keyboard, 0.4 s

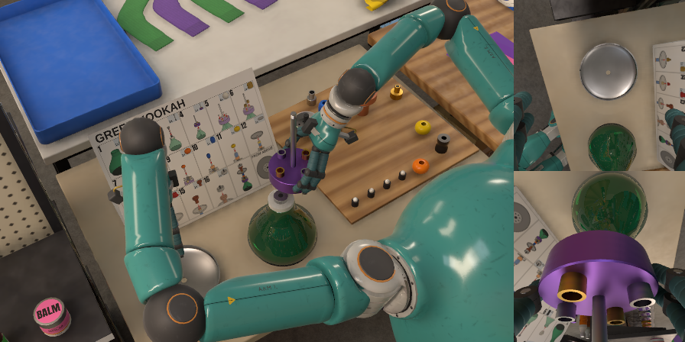R 29 1005 857, -51 85 -13, 24 0 -97, 98, tips 0 -59 146, 12 56 147, -12 56 147. L -228 958 690, -1 100 0, -31 0 95, 126, tips 0 75 145, 12 -74 147, -12 -74 147. Base. Camera 1231, -4 76 65, 100 5 0

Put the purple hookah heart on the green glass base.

R> a26 f7 s30 e4 x15
